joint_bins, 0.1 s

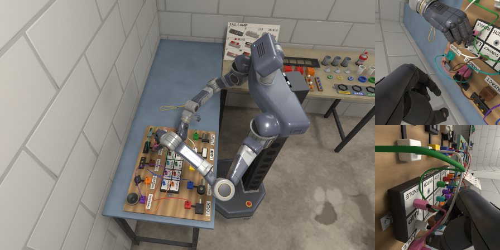R joints 54 40 -94 105 47 -42 -71, 487 -13 85, 74 11 -67, -17 98 -3, 13, tips 15 27 124, 15 67 125, 7 44 74, -10 40 66, -22 39 59. L joints 40 72 -67 87 85 -71 -81, 574 105 229, 60 -4 -80, 27 95 15, 13, tips 15 -27 125, 15 -67 126, 6 -43 74, -10 -40 66, -21 -39 60. Torso joints 648. Base. Camera 476 803 1289, -6 -61 -79, -100 9 0

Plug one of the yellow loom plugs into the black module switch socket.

132 129 132 141 127 116 139 33 128 128 128 128 128 128 128 128 128 128 128 128 128 128 128 132 126 126 148 122 128 146 34 128 128 128 128 128 128 128 128 128 128 128 128 128 128 128 128 128 128 128
